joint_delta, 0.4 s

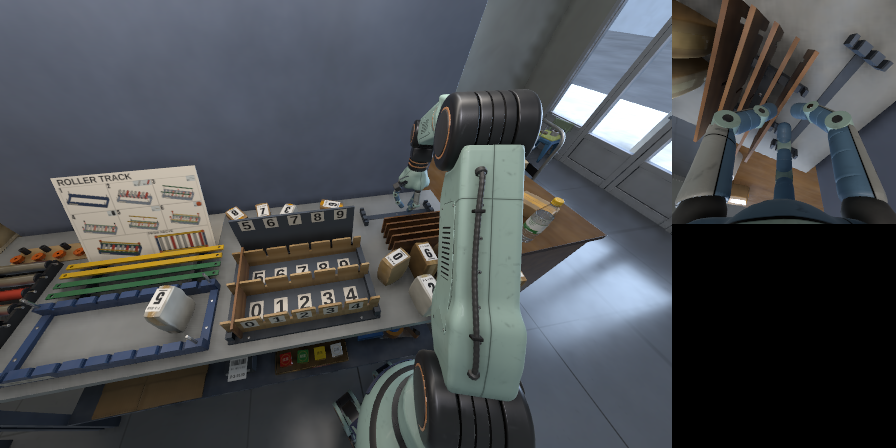R joints 39 34 82 4 63 -20, 419 -347 986, -8 4 -100, 93 -35 -8, 19, tips 0 -18 147, 15 9 147, -15 9 147. Torso joints 278. Base. Head -30 47. Camera 41 169 1528, 58 -34 -74, -51 -86 0

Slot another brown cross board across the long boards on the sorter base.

R502517499498480498501t500501500i500500500m500500500 B500500500 E500500
